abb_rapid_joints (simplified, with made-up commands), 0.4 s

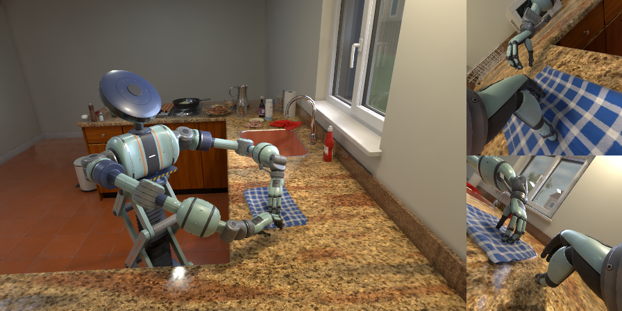R joints 92 -3 -132 40 42 40 69, 693 152 45, 16 59 -79, 19 77 61, 36, tips 15 22 124, 21 73 125, 4 72 125, -12 73 121. L joints 58 58 -53 89 95 -67 -37, 579 314 18, 2 0 -100, -53 85 -1, 79, tips 12 0 126, 21 -92 126, 5 -96 125, -12 -93 122. Torso joints 387. Camera 1242 -621 771, -64 66 -39, 73 68 -3
T_ROB_R: MoveAbsJ [91.7,-2.7,-132.4,39.8,41.6,40.0,68.9], v10, fine, tool0;
T_ROB_R: g_MoveTo 35.9;
T_ROB_R: Set_thumb [14.8,21.5,124.2];
T_ROB_R: Set_index [21.2,72.6,125.3];
T_ROB_R: Set_middle [4.0,72.2,125.1];
T_ROB_R: Set_ring [-12.4,72.6,121.5];
T_ROB_L: MoveAbsJ [58.4,58.5,-52.5,88.9,94.5,-67.2,-37.1], v10, fine, tool0;
T_ROB_L: g_MoveTo 79.3;
T_ROB_L: Set_thumb [12.2,0.3,125.9];
T_ROB_L: Set_index [21.2,-92.4,126.2];
T_ROB_L: Set_middle [4.5,-95.6,125.5];
T_ROB_L: Set_ring [-12.1,-93.3,121.6];
Set_torso [386.9];

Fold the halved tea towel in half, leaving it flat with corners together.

T_ROB_R: MoveAbsJ [91.6,-2.8,-132.5,39.5,41.6,40.1,69.0], v10, fine, tool0;
T_ROB_R: g_MoveTo 36.1;
T_ROB_R: Set_thumb [14.9,21.3,124.2];
T_ROB_L: MoveAbsJ [56.5,61.8,-53.8,97.7,82.2,-59.9,-11.3], v100, fine, tool0;
T_ROB_L: g_MoveTo 83.4;
T_ROB_L: Set_thumb [15.0,3.4,125.4];
T_ROB_L: Set_index [21.2,-94.4,126.2];
T_ROB_L: Set_middle [4.5,-96.6,125.5];
T_ROB_L: Set_ring [-12.1,-92.2,121.6];
